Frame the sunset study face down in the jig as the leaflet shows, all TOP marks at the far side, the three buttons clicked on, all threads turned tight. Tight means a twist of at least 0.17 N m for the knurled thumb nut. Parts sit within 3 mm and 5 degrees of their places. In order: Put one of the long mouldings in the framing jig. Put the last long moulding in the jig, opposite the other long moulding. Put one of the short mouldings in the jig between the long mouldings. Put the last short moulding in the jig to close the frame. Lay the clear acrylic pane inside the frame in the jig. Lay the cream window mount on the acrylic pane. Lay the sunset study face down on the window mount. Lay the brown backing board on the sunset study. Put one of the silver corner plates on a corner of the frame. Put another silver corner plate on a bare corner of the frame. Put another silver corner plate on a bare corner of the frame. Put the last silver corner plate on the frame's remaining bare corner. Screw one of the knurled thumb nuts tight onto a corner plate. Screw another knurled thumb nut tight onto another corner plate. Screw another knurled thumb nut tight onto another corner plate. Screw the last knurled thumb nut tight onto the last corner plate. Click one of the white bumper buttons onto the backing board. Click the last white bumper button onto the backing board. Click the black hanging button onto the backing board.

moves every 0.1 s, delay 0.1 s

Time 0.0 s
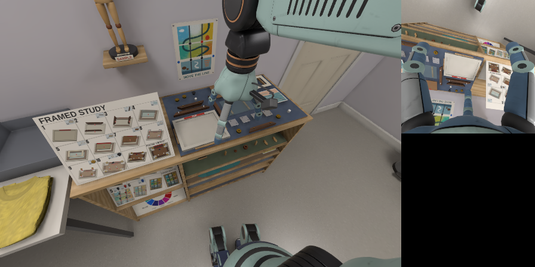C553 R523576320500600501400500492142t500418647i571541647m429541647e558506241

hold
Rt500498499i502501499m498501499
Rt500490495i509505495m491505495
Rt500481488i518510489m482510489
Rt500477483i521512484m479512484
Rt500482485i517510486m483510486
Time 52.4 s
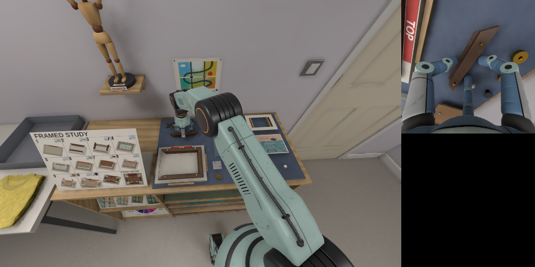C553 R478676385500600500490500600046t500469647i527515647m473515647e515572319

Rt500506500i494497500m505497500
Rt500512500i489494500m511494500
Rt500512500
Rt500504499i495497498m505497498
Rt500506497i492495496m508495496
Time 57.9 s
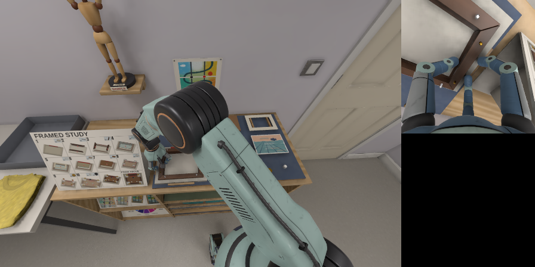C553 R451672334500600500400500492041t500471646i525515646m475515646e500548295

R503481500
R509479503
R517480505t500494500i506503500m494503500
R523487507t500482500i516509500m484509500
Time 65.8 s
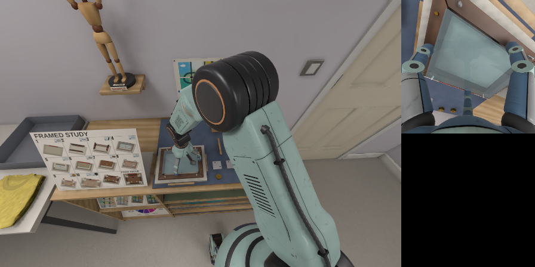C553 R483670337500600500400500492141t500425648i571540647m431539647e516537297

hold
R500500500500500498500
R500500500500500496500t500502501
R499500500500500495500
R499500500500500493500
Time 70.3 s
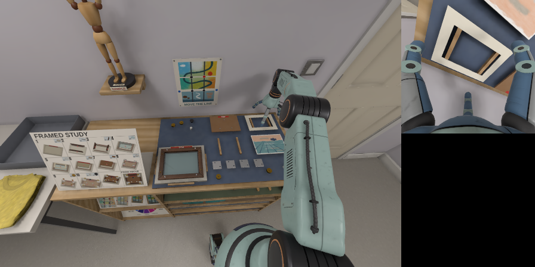C553 R601664409500600500400500492142t500412643i576544644m424544643e579580328

R500503501500500500500
R500500500
hold
R500500500
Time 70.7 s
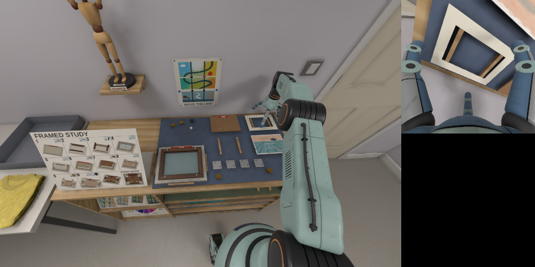C553 R601667410500600500400500492142t500412643i576544644m424544643e580583328

R501505499
R503511497
R505518496
R505521496
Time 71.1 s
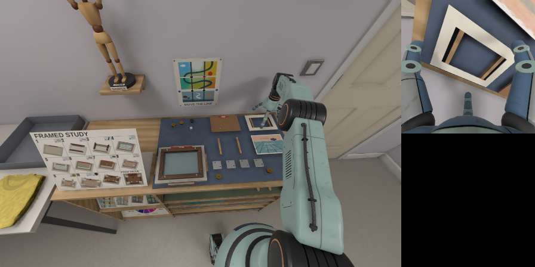C553 R602670409500600500400500492142t500412643i576544644m424544643e580584328

R503519497
R501513499
R500507500
hold
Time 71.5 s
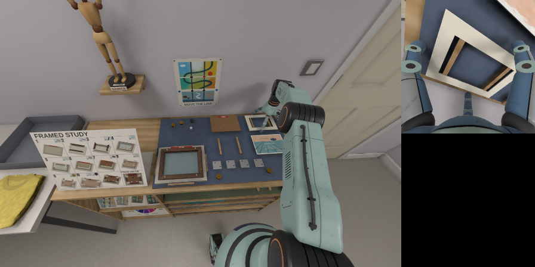C553 R604677408500600500400500492142t500412643i576544644m424544643e581587328

hold
R500500500500501500500t500508503i494497503m506497503
Rm510494503
Rt500506503
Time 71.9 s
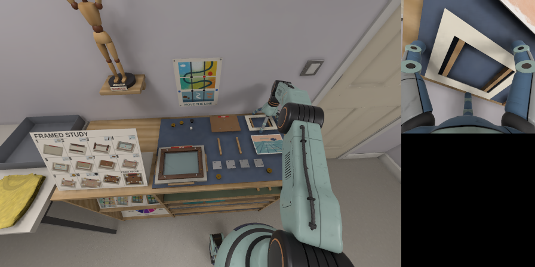C553 R604677408500600500400500492142t500414644i575543644m424543644e581588329

Rt500502501i496498501m504498501
Rt500498500i498499501m504499502
Rt500499500i493497503m509496504
Rt500502500i491495504m512494504
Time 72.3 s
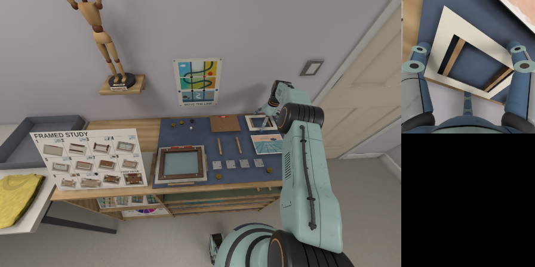C553 R604678408500600500400500493142t500419647i572541646m430539646e581588329

hold
R500500500
hold
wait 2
R500491500
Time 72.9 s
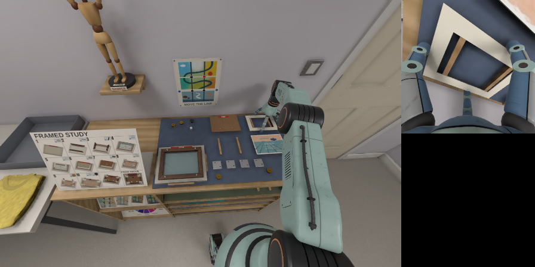C553 R604677408500600500400500493142t500420646i572539646m432536647e581588329

R499480499i490498503
R493470496m510498503
R483467490t500502501
R470476483
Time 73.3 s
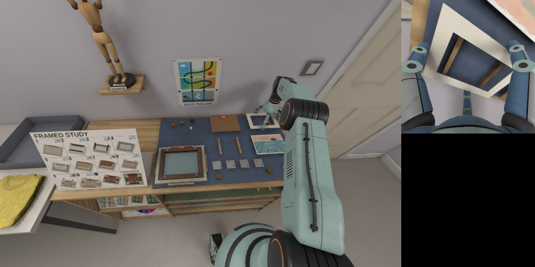C553 R602670407500600500400500493142t500420646i572539646m432536647e580580327

R458489475
R448497470
R443499467
R441500465499499500500
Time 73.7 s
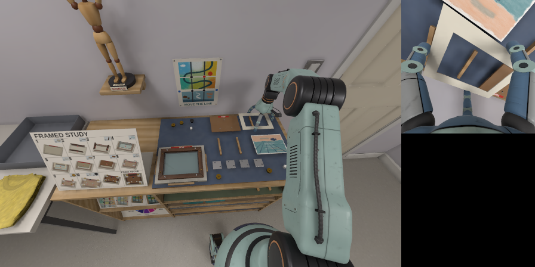C553 R585663397500600501400500493142t500420647i572539646m432536647e570558322

R441500465
R441500466
R440500465
R440500465
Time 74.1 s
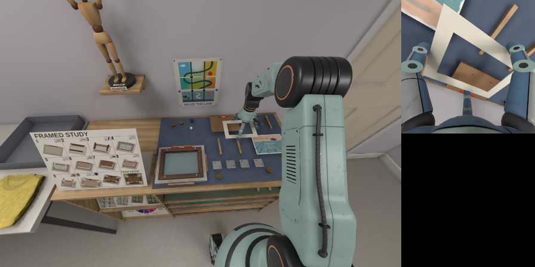C553 R559663382500600500400501492142t500420647i572539646m432536647e557544315

R441500466
R441500466
R440500466
R441500466
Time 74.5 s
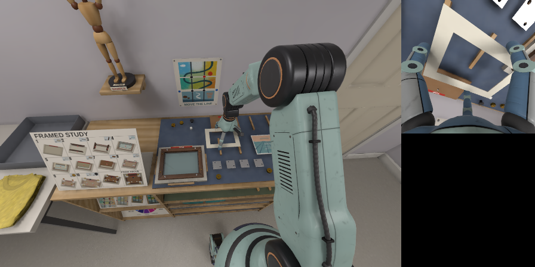C553 R532663366500600500400500492142t500420647i572539646m432536647e544537308

R441500466
R441499466
R442500467
R445500469499499500500
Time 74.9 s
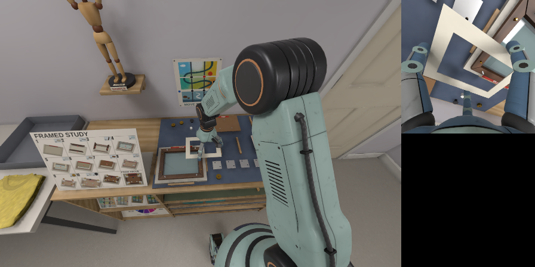C553 R503663349500600500400500492142t500420647i572539646m432536647e527533299

R450501472
R462505478m511498502
R474510485500500501500
R486514493
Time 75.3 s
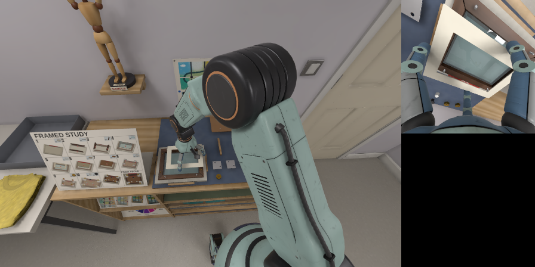C553 R486664339501600500400501491142t500420647i572539646m432536647e519534296

R495516498
R500511500
hold
hold
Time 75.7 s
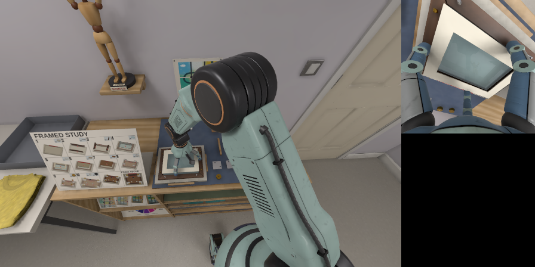C553 R482670337500600500400500491142t500420647i572539646m432536647e516537297

hold
R499500500500500498500
R499500500500500496500
R499500500500500494500
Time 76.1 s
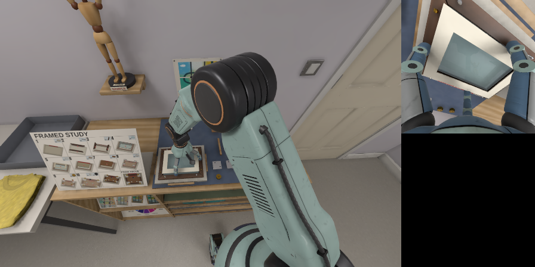C553 R482670337501600500400501491142t500420647i572539646m432536647e515537297

R499500500501500493500
R498499500501500493500
R498499500501500493500
R499499500501500494500
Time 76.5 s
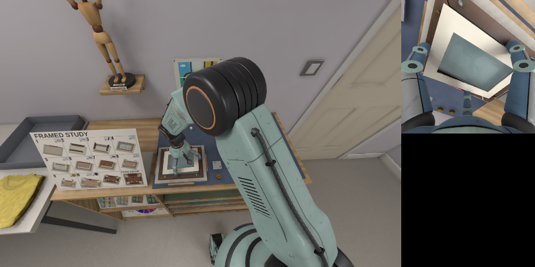C553 R481670337511599501401511491142t500420647i572539646m432536647e512539297

R499500500500500496500i492499502m508499502
R499500500500500498500t500501500i497500501m503500501
R500500500t500499500i501500500m499501500
Rt500496499i503501499m497501500
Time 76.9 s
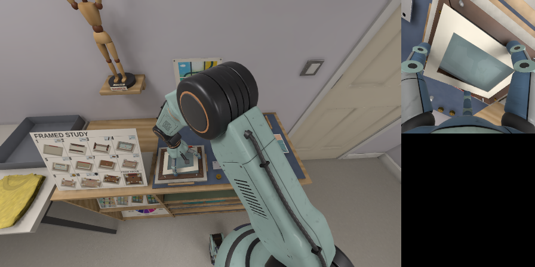C553 R481669337517599502402517491142t500420647i573540646m432537647e510541296

Rt500494498i504502497m496502499
Rt500494498i504504497m494505497
Ri501503499
Ri499502500m497504498
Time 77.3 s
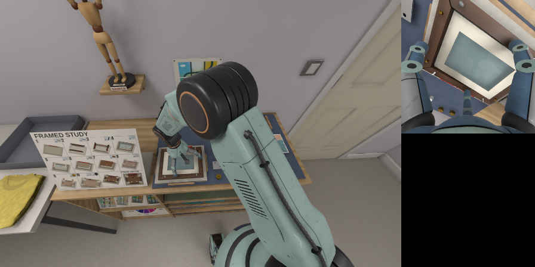C553 R481669337517598502402517491142t500414645i577542643m427540645e510541296

Ri498500501
hold
Rt500501500
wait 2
R499491499
R497483496499500500500
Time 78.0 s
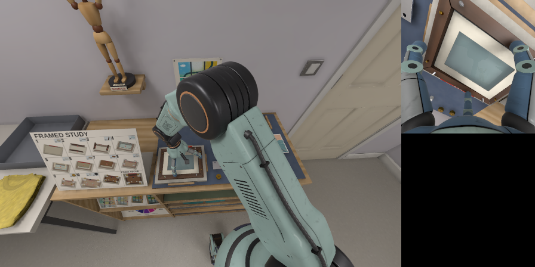C553 R481669337517598502402517491142t500414644i575543644m425543644e510541296

R490484487496500501500
R482489478494500502500
R476492472492501502500
R474494469491501502500
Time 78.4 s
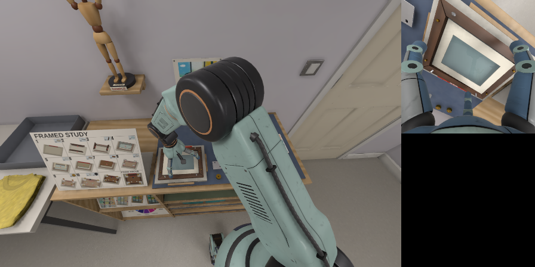C553 R475663330515599496402515490142t500414644i575543644m425543644e509537292

R475497471492501503500
R479501475493501503500
R487507484495500501500
R494512493497500501500
